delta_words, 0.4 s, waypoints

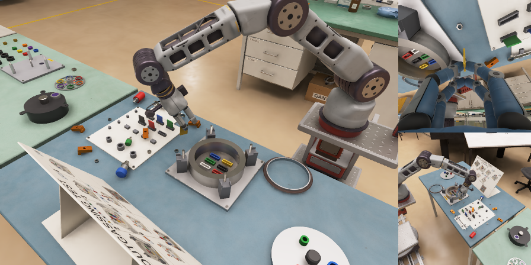R -24 558 716, 42 89 20, -45 1 89, 0, tips 18 -7 147, 18 8 147, -18 6 146, -18 -6 146. Base. Camera 665, 2 64 77, 100 -2 0

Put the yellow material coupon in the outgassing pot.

R right 43 up 12 near 27 tipnear 2 ccw 50 tipleft 2t500509496i500486494m500488495r500512495 B500500500
